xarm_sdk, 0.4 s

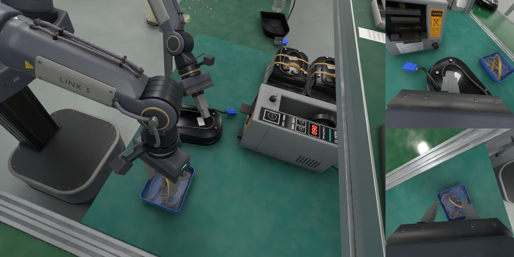R 685 -203 111, 6 -20 -98, -95 30 -12, 58. L 710 65 57, 60 -49 -64, -49 -85 19, 0. Camera 779 -365 599, -13 55 -82, 94 33 7
right.set_servo_cartesian([685.0, -203.4, 111.4, -173.1, -9.6, -108.6])
right.set_gripper_position(449)
left.set_servo_cartesian([709.8, 64.6, 57.2, 163.0, -48.3, -17.2])
left.set_gripper_position(0)

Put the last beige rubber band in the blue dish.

right.set_servo_cartesian([615.4, -193.8, 168.0, -174.5, -10.7, -100.4])
right.set_gripper_position(849)
left.set_servo_cartesian([709.5, 65.0, 52.3, 163.1, -47.6, -17.1])
left.set_gripper_position(1)
